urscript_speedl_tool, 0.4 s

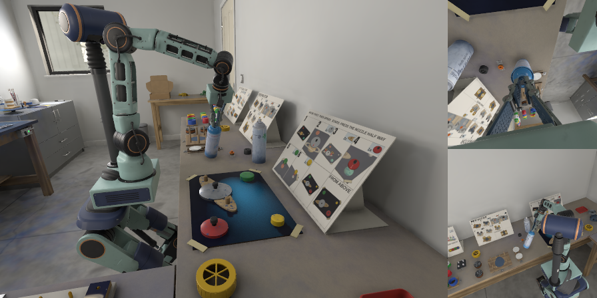R -45 228 998, -16 86 49, -95 0 -31, 10. Base. Camera 1256, -1 34 94, 100 3 0

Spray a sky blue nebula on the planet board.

speedl(in_tool([-0.003, -0.001, -0.011, 0.00, 0.00, 0.00]), a=5)
rq_move(255)
set_base([0.000, 0.000, 0.000])
